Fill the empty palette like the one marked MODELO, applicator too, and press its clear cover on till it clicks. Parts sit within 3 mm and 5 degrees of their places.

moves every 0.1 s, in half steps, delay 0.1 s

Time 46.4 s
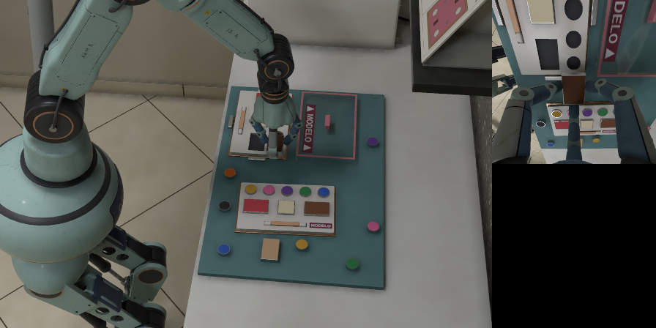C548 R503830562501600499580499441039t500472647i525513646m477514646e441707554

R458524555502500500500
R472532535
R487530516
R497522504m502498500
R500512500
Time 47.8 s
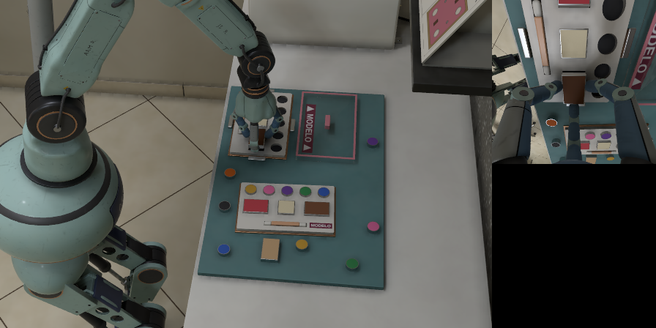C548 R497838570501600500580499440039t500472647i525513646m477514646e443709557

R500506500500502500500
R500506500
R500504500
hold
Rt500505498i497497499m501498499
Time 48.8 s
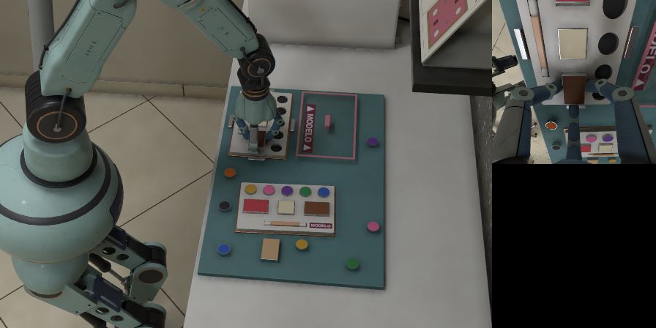C548 R497839571501600500580499439040t500472646i525514646m476514646e444709558

Rt500498500i502501500m498501500
Rt500496500i503502500m497502500
hold
Rm497501500
Rm498501500
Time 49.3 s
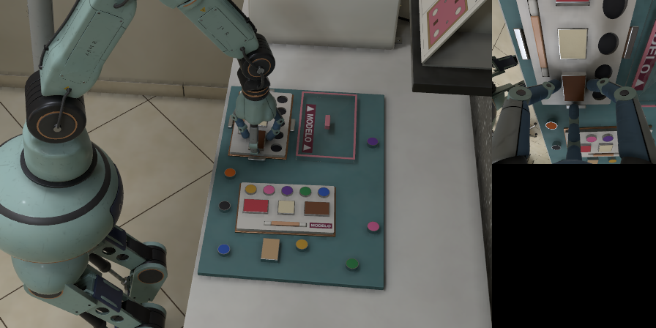C548 R497839571501600500580499439048t500468647i528516647m472516646e444709558

hold
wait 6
R500500498500498500500t500505500i496498500m504498500
Rt500503499i496498499m503499499
Rt500504500i496498500m504498500
Rt500503499i497498499m503499499
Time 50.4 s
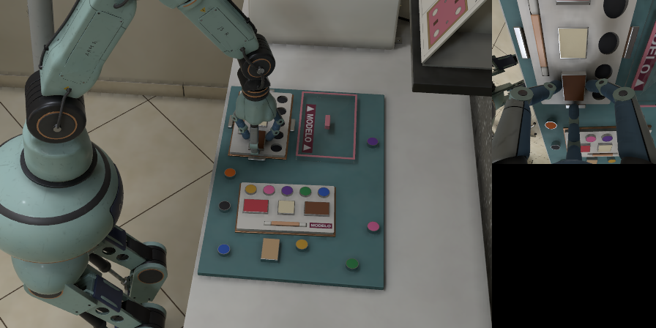C548 R497839570501600500580499440042t500471646i525515646m475515646e444709558

hold
R498500498t500503499i497498499m502499500
R499500496
hold
R500500498
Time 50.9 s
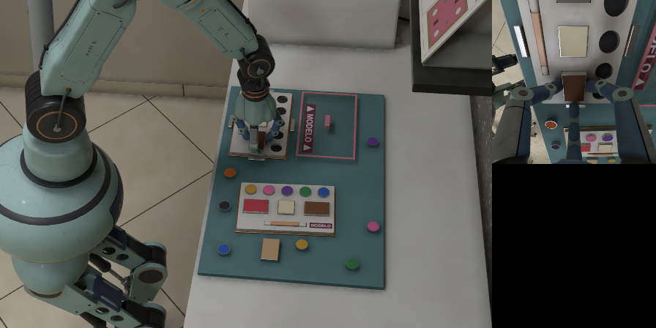C548 R497839570501600500580499440039t500472646i524514646m477513646e444709557

R500500498
Rt500502500i498498500
Rt500499500i501500500
Rt500497500i503502500m499501500
Rt500495500i504503500m497502500
Ri504503500m496502500
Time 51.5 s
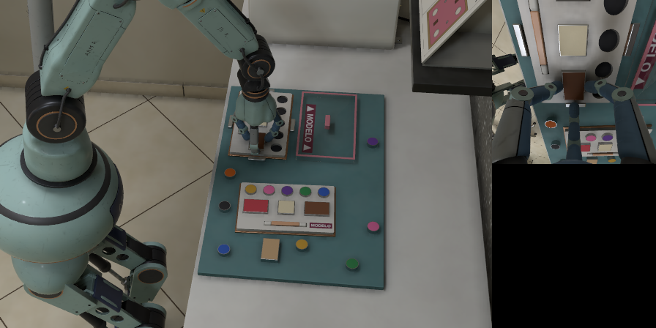C548 R497839570501600500580499440041t500471646i525515646m477514646e444709557

Rm496502500
Ri502501500
Rt500499500m498501500
hold
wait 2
R500484500
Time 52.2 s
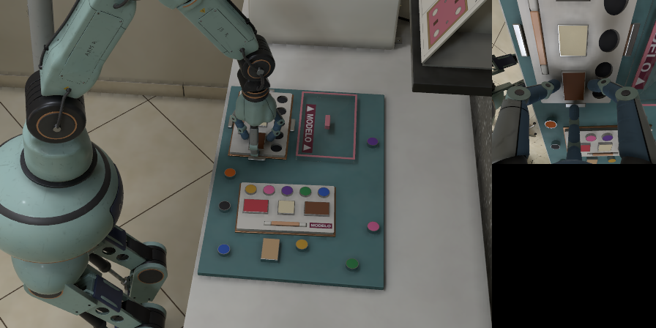C548 R497839570501600500580499440048t500468646i528517646m472516646e444709557

R503468495t500504500i497497500m503498500
R523462476500502500500
R544464454500506500500t500504500i497498500
R562476437500508500500t500504500i496498500m503498500
R570490429500506500500t500504500m503498500
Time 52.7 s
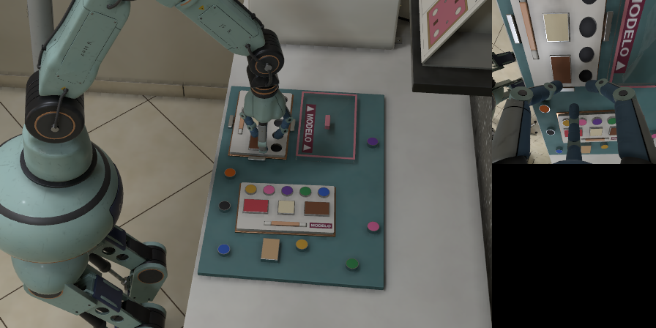C548 R505831561501600500578499437040t500472646i524514646m475514646e443708554

R573500425500506500500t500504500i496498500m503498500
R573500425500506500500t500501500i498499500m501499500
R573500425498506500500t500501500i498499500m502499500
R573502425498508500500
R573502425498508500500t500502500i498499500
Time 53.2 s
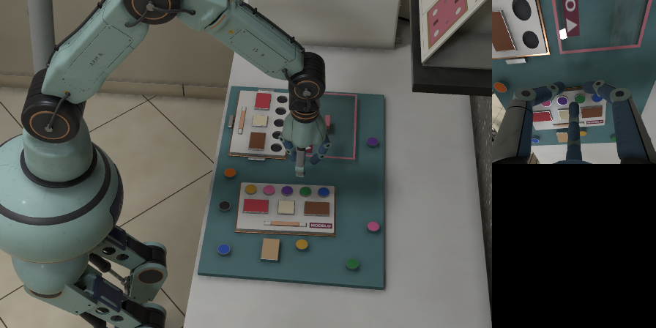C548 R528830538500600500573500432032t500476646i521512646m479512646e456718546

R573500425500506498500t500501500m501499500
R572500427500506498500t500501499i498499499m502499499
R572502427498506498500t500499500i501501500m500500501
R570502427498506500500
R565502432498506500500
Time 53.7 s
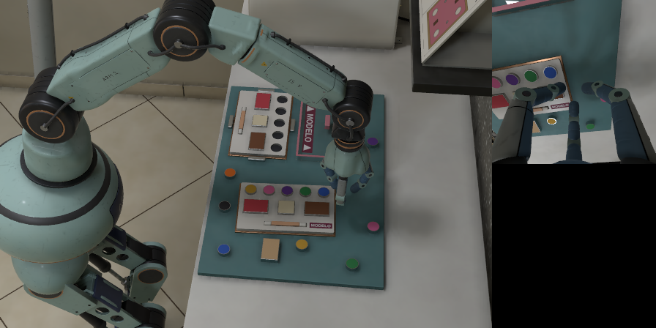C548 R548830519500600500569500428031t500476646i520512646m479512647e469733536

R556506444498506498500i501500501
R544508454
R529510469500502498500
R516512483
R507506493
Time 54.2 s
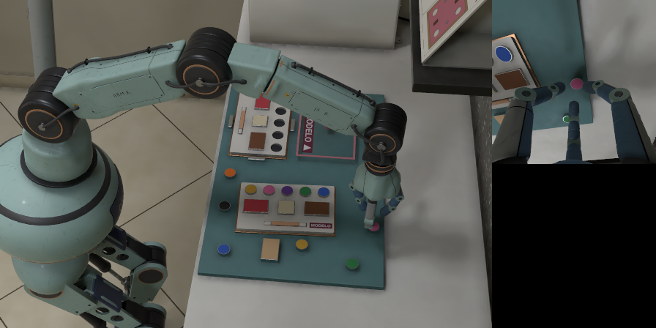C548 R557833510500600500567500426032t500476646i521512647m479512647e476747531

hold
hold
hold
hold
R502514500500502500500
R502526500
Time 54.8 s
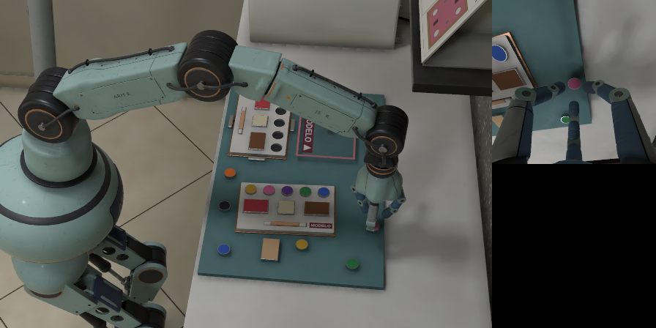C548 R558835510501600500567500425032t500476646i521512647m479512647e476748530

R502532500
R500530500
R498526500
R500516500
R500510500
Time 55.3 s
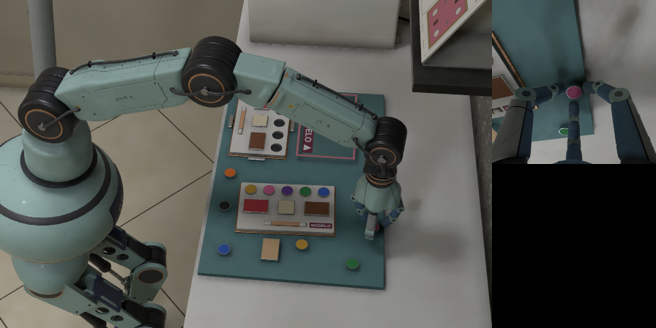C548 R558841509501600500567500425032t500476646i521512647m479512647e478751530

hold
hold
hold
Rt500504501i495497500m505497500
hold
Rt500504500
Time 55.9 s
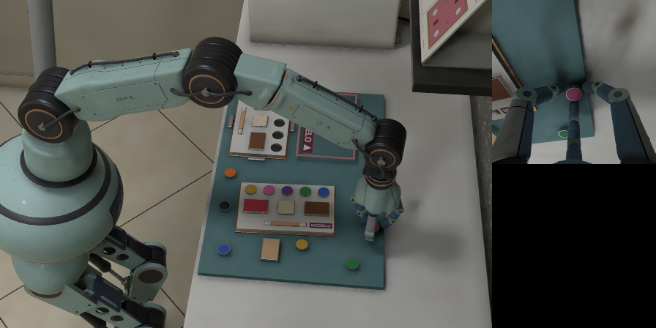C548 R558842509501600500567499425026t500479647i518510647m482510647e478751530

Rt500503499i496498498m504498498
Rt500504498i494497497m506497497
hold
hold
R500482500
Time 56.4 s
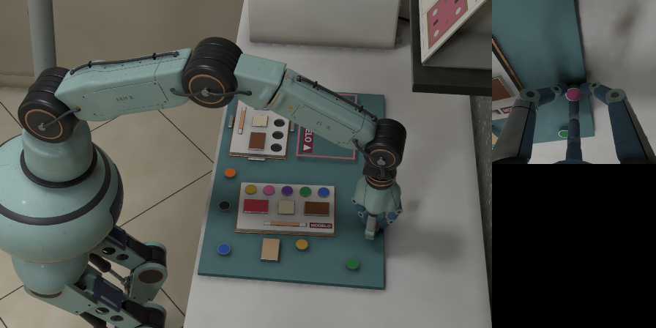C548 R558842509501600500567499425022t500480646i516509646m484509646e478751530

R499464506
R486450528
R473448554500504500500
R461462578
R454482595500504502500
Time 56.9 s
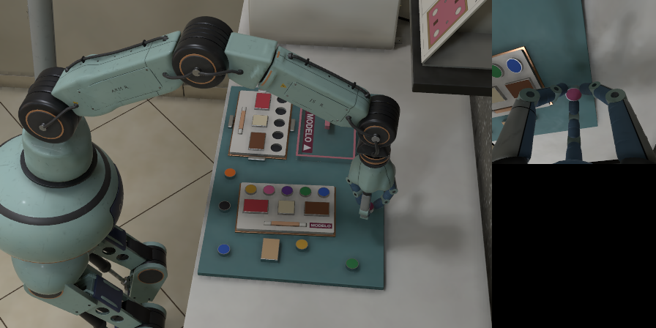C548 R551830523501600500565499424022t500480646i516509646m484509646e472738536

R451494598500506502500
R451498598
R449500598500504500500
R449500598502506500500
R451500598502506502500
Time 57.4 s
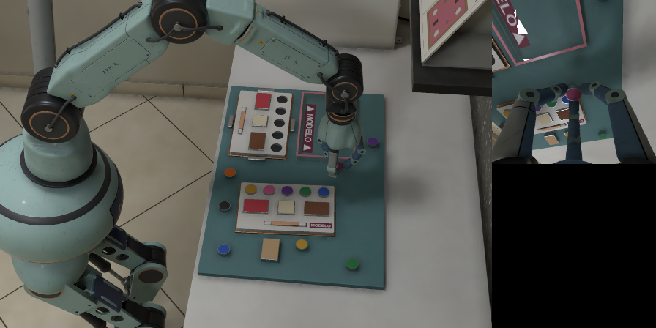C548 R538830547501600499561499421022t500480646i516509646m484509646e462724549

R453500599500504502500
R451500600500504500500
R451498598502504500500
R451498598502506500500
R451500598
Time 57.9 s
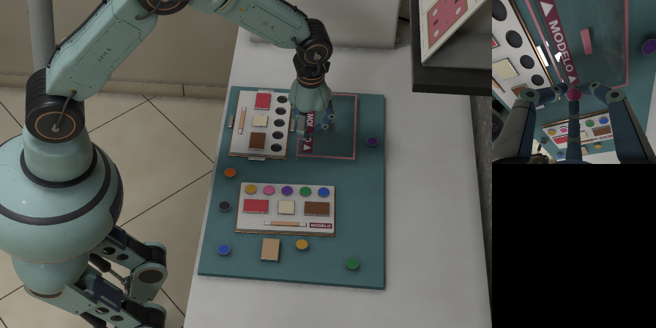C548 R522830577501600499557499418022t500480646i516509646m484509646e454717560

R451504598502504500500
R454510593502504502500
R465520572500504502500
R475530552500504500500
R486532528
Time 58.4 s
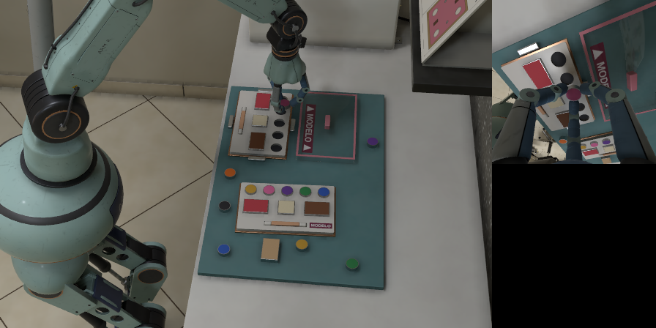C548 R512835597501600499554499416022t500480646i516509646m484509646e451716569

R494526509
R500514500502500500500
hold
hold
hold
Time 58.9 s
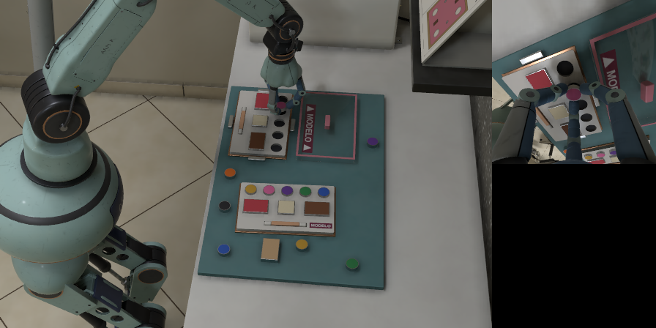C548 R511837597501600500554500416022t500480646i516509646m484509646e452718570

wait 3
R500504500
R500506498
R500508498
R500508500
hold
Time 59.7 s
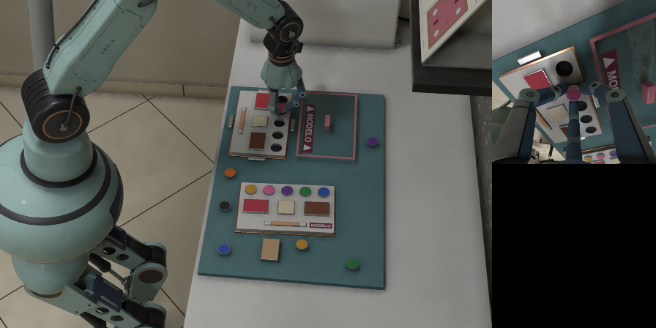C548 R512839597501600500554500416022t500480646i516509646m484509646e453719570

R500504500t500502499i497498498m504498498
Rt500501500i499499500m501499500
Rt500499500i501501500m499501500
Rt500497500i503502500m497502500
hold
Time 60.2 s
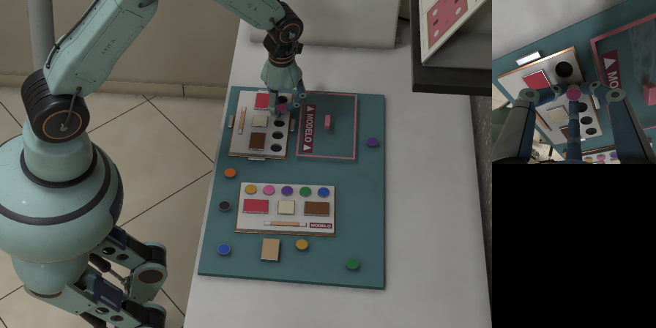C548 R512839597501600500554500416025t500479646i518510646m483510646e453719570

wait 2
Rt500499500
hold
Rt500499500
hold
R500498500
R500486500m499501501
R504472499i501501500m498501500
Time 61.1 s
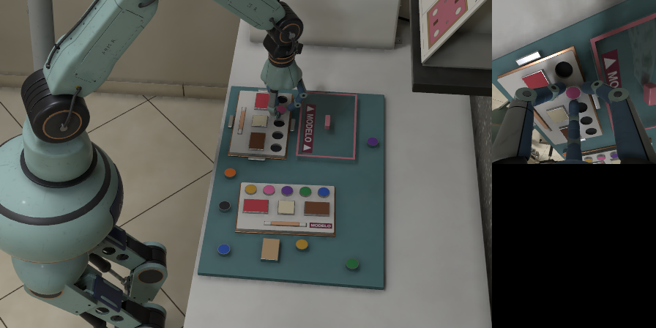C548 R512839597501600500554500416029t500477646i520511646m481511646e453718570

R525464487
R551464472
R573476462
R583490456500502500500
R587498453
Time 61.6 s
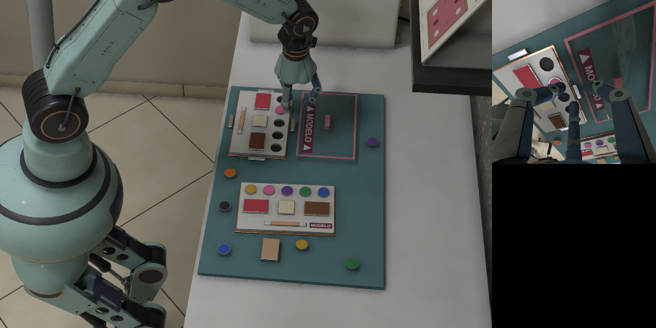C548 R524831591500600500554500416031t500477646i520512646m479512646e457721566

R587500453
R587502453
R589502453
R585502454500502498500
R578502457
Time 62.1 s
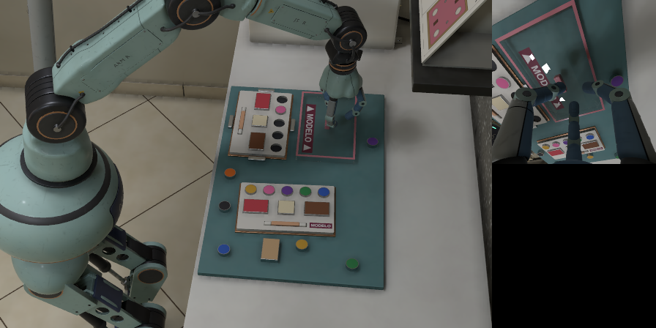C548 R549831578500600500554500416031t500477646i520512646m479512646e471737562

R567506463
R551508472
R534510483
R518510491
R507508495
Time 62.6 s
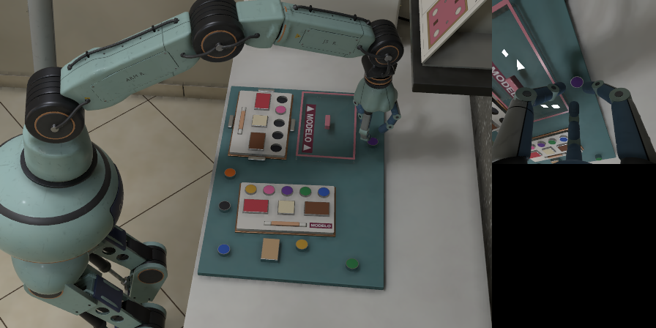C548 R563833571501600500553500415031t500477646i520512646m479512646e479751559

R502502498
hold
hold
hold
R500512502
R500524502
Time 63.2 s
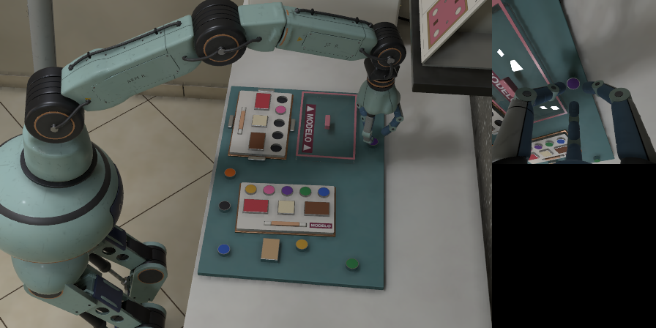C548 R564835570501600500553500415031t500477646i520512646m479512646e479752559

R498530502
R500530500
R500524500
R500516500
R500508500
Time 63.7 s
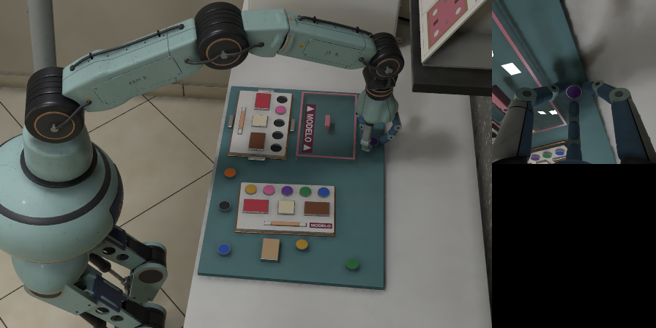C548 R564841570501600500553500415031t500477646i520512646m479512646e480754560

R500504500
hold
hold
hold
R500484500
R500466500
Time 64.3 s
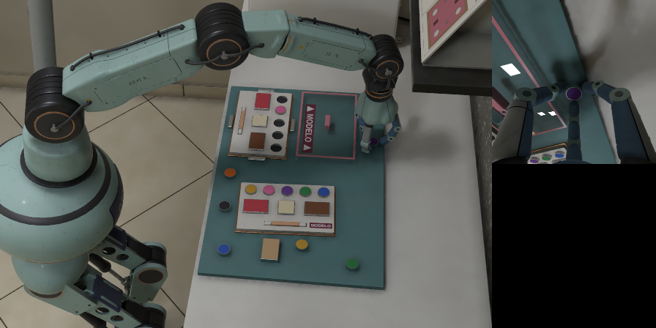C548 R564840570501600500553500415031t500477646i520512646m479512646e480754560

R500450500
R500446500
R500474500
R500506500500500502500
hold
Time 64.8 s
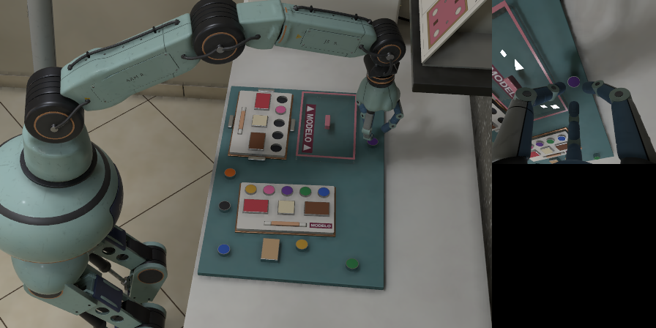C548 R563833570500600500553500415031t500477646i520512646m479512646e479751559

R500504500
hold
R500500500
hold
hold
R500512500
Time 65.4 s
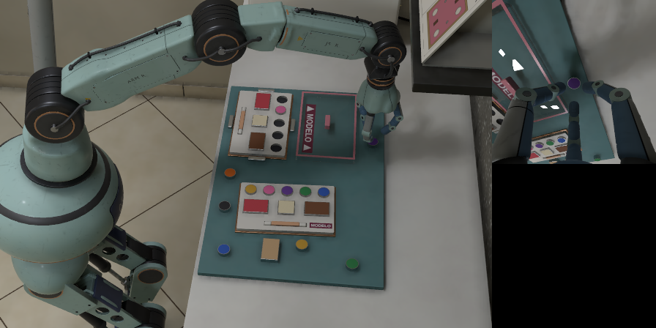C548 R563833570500600500553500415031t500477646i520512646m479512646e479751560

R500524502
R500532502
R500532500
R500526500
R500518500
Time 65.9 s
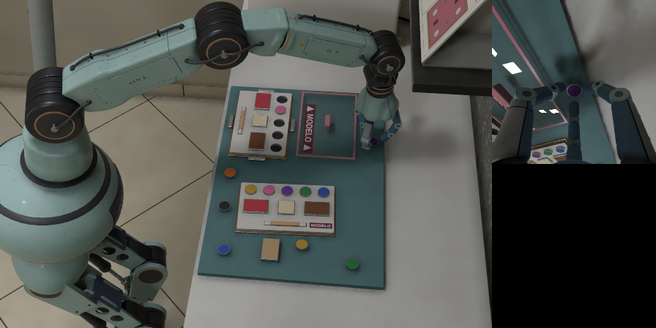C548 R563841571500600500553500415031t500477646i520512646m479512646e481754560

R500510500
R500504500
hold
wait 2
Rt500504500i496498500m504498500
hold
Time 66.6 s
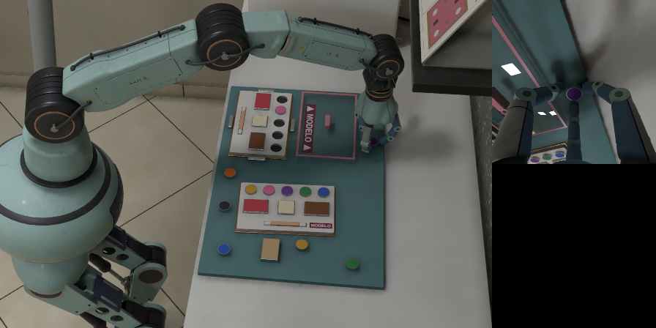C548 R563842571500600500553500415028t500478646i519511646m481511646e481755560

hold
Rt500500501i499500500m501500500
Rt500503499i496498498m504497498
hold
Rt500504498i495497498m505497498
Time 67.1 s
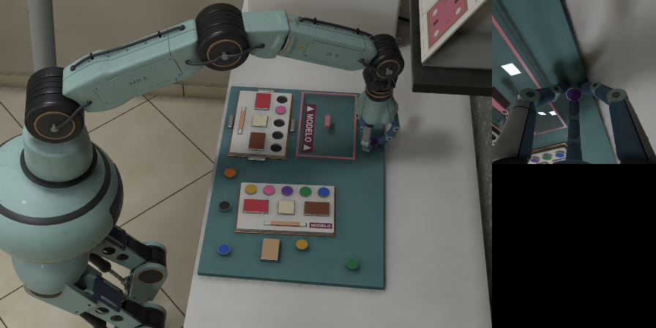C548 R563842571500600500553500415023t500481646i517510646m483510646e481755560

Rt500503499
hold
hold
R500486500m504498499
R496468501
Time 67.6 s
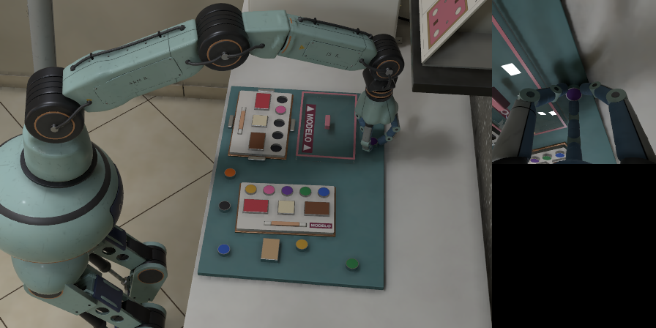C548 R563840571500600500553500415022t500481646i517509646m483510646e481754560

R476452507
R454444515
R428458524
R408480530
R403492533
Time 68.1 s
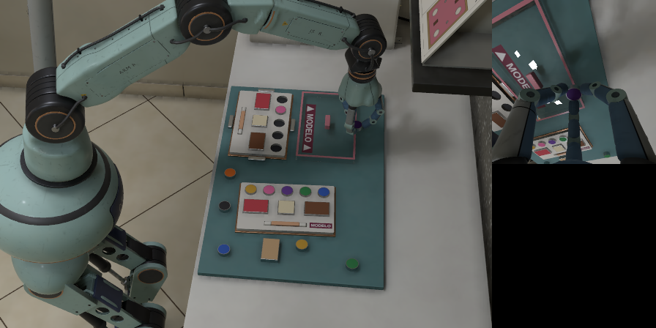C548 R548830575501600500553499415022t500481646i516509646m483510646e469734561

R401496535
R401500533
R401502533500498502500
R406506532
R410510528
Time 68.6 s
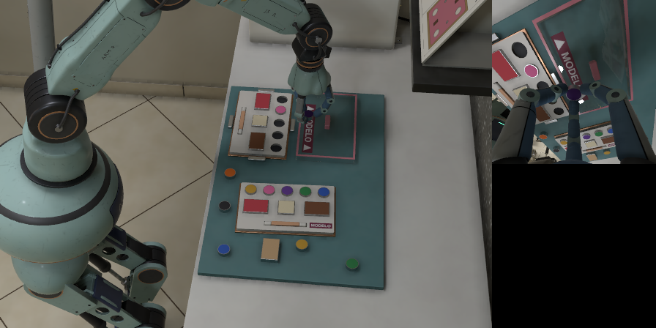C548 R521830584501600500554499416022t500481646i516509646m483510646e453717563

R432522521
R456532515
R478532508
R493524503
R500512500
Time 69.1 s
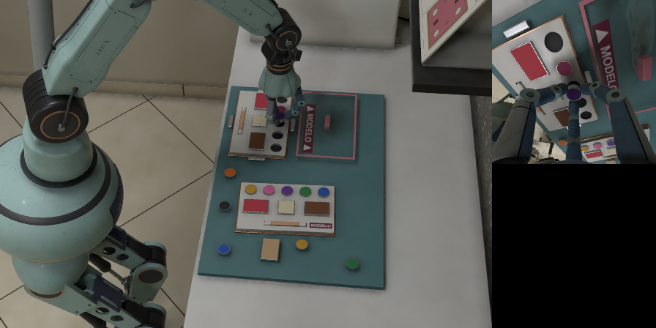C548 R510838587500600500554500416022t500481646i516509646m483510646e451715565

hold
hold
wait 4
R500502500
R498506498
R498508498
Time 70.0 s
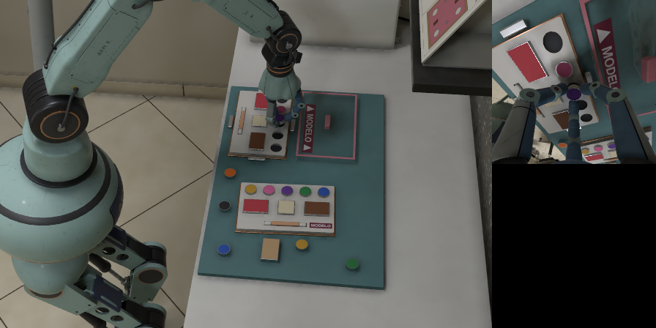C548 R510838587500600500554500416022t500481646i516509646m483510646e451716565

R500506500
R500504500
R500504500t500502499i497498499m504499498
Rt500501500i499499500m501500500
Rt500499500i501501500m499500500
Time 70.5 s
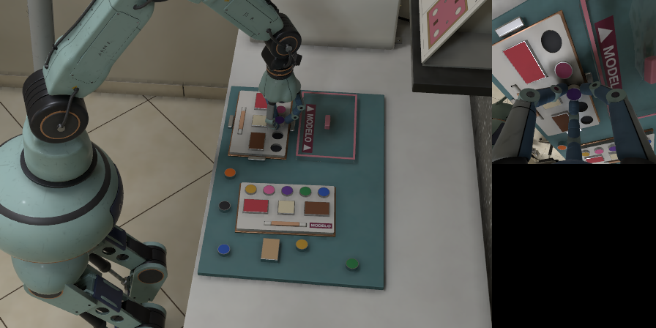C548 R510839587500600500554500416023t500480646i517510646m483510646e452716565

Rt500497500i502502500m497501500
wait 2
Rt500499500m499501500
Ri501500500m499501500
Rt500499500
hold
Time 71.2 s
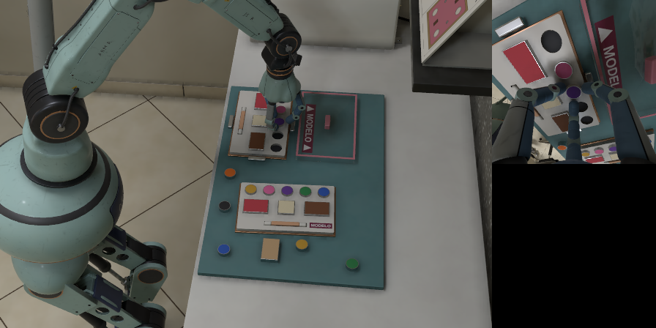C548 R510839587500600500554500416030t500477646i519511646m480512646e452716565

hold
R500484500
R501468496i501501500m499500500
R508462471
R518464440
R527476418
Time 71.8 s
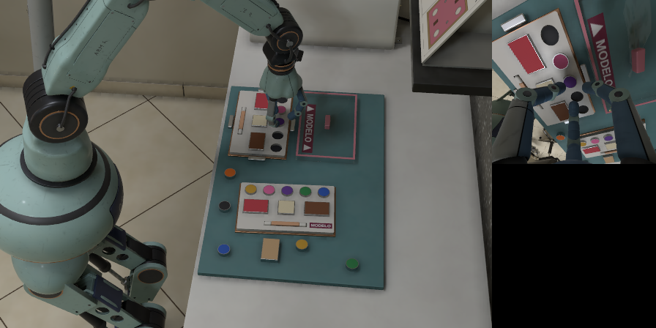C548 R512832581500600500554500416031t500477646i520512646m479512646e449713561

R532488406
R532498403
R530500402
R531500400
R530500402
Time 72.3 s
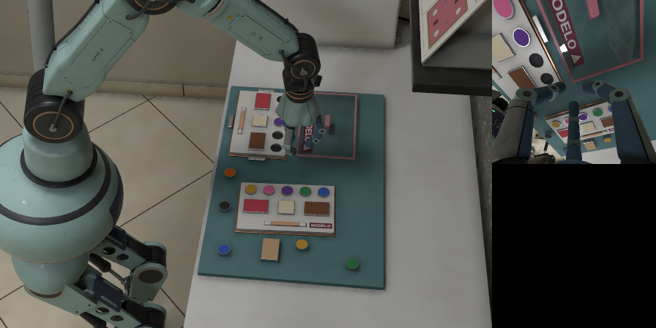C548 R521830554500600500554500416031t500477646i520512646m479512646e453715551

R530502402
R530500402
R530500404498502500500
R530500404
R532502403
